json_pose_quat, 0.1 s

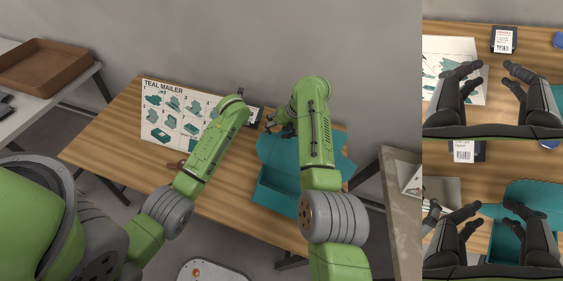R 641 -65 1007, 26 13 -96, 6 -99 -12, 36, tips 19 -26 147, 18 26 147, -18 26 147, -18 -26 147. L 665 100 1004, 66 4 -75, 3 -100 -3, 34, tips 19 26 146, 18 -25 146, -18 -26 146, -18 26 147. Base. Camera 104 23 1587, 57 19 -80, 31 -95 0
{"right": {"position": [0.641, -0.065, 1.007], "rotation": [0.063, -0.989, -0.021, -0.132], "gripper": 0.036, "thumb": [0.019, -0.026, 0.147], "index": [0.018, 0.026, 0.147], "middle": [-0.018, 0.026, 0.147], "ring": [-0.018, -0.026, 0.147]}, "left": {"position": [0.665, 0.100, 1.004], "rotation": [0.021, -0.934, -0.006, -0.356], "gripper": 0.034, "thumb": [0.019, 0.026, 0.146], "index": [0.018, -0.025, 0.146], "middle": [-0.018, -0.026, 0.146], "ring": [-0.018, 0.026, 0.147]}, "base": [0.000, 0.000, 0.000]}

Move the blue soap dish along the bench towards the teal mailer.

{"right": {"middle": [-0.018, 0.026, 0.146]}, "left": {"position": [0.665, 0.100, 1.003], "rotation": [0.021, -0.934, -0.006, -0.355], "gripper": 0.036, "thumb": [0.019, 0.025, 0.146], "index": [0.018, -0.026, 0.146], "ring": [-0.018, 0.025, 0.147]}, "base": [0.006, 0.004, 0.001]}
